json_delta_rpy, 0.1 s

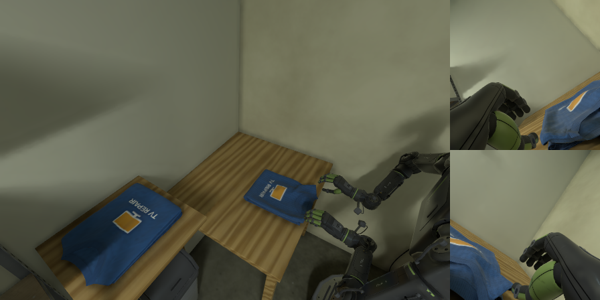R 450 -170 886, 81 2 -58, 58 1 81, 36, tips 15 21 124, 21 73 126, 4 73 125, -12 73 122, -28 75 109. L 408 65 886, 82 4 -56, -56 -7 -82, 35, tips 15 -22 124, 21 -71 126, 4 -72 125, -12 -72 122, -27 -74 109. Base. Camera 276 760 1745, 55 -58 -60, -74 -68 -2

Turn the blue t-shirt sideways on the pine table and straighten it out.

{"right": {"position": {"x": 3.4, "y": 1.8, "z": 0.7}, "rotation": {"roll": -0.6, "pitch": 2.6, "yaw": 0.0}}, "left": {"position": {"x": 2.9, "y": 2.1, "z": 1.0}, "rotation": {"roll": -0.7, "pitch": 2.3, "yaw": 0.0}, "grip": 0.37}}
